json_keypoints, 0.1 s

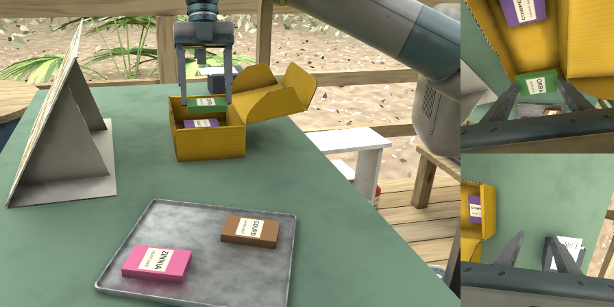R 695 -205 141, 0 0 -100, 31 -95 0, 60. L 619 110 122, -11 41 -90, -97 -26 0, 86. Base. Camera 440 1044 434, 12 -90 -42, -99 -14 1
{"right": {"points": [695.4, -204.7, 261.4, 683.2, -166.9, 141.3, 707.6, -243.1, 141.5]}, "left": {"points": [632.0, 60.8, 230.5, 567.5, 96.4, 122.0, 669.5, 124.0, 121.9]}, "base": [0.0, 0.0, 0.000]}

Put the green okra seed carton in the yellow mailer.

{"right": {"points": [695.4, -204.8, 261.3, 683.2, -167.1, 141.2, 707.6, -243.3, 141.4]}, "left": {"points": [650.2, 6.1, 228.9, 589.6, 40.0, 119.9, 680.8, 69.0, 120.2]}}
